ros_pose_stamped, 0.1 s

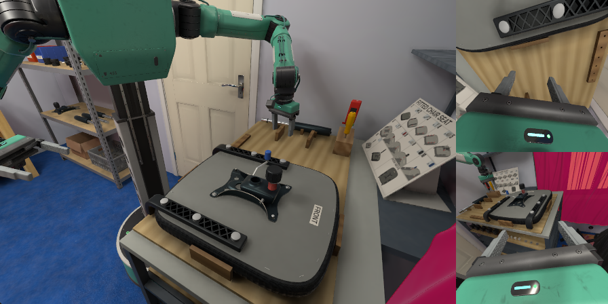R 292 -317 229, 63 73 -26, 76 -65 -1, 110. L 465 430 178, 0 13 -99, -100 -1 0, 70. Base. Camera 947 -195 523, -70 51 -51, 59 80 -1
right_pose: {position: {x: 0.2919, y: -0.3165, z: 0.2285}, orientation: {x: -0.724, y: -0.328, z: -0.550, w: 0.256}}
right_gripper: {position: 0.1100}
left_pose: {position: {x: 0.4650, y: 0.4304, z: 0.1780}, orientation: {x: -0.708, y: 0.704, z: 0.046, w: 0.045}}
left_gripper: {position: 0.0701}
base: {forward: 0.0000, left: 0.0000, turn_left: 0.000}

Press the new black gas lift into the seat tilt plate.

right_pose: {position: {x: 0.2916, y: -0.3164, z: 0.2287}, orientation: {x: -0.724, y: -0.328, z: -0.550, w: 0.256}}
left_pose: {position: {x: 0.4512, y: 0.4614, z: 0.1750}, orientation: {x: -0.766, y: 0.638, z: 0.060, w: 0.049}}
base: {forward: 0.0000, left: 0.0001, turn_left: 0.000}
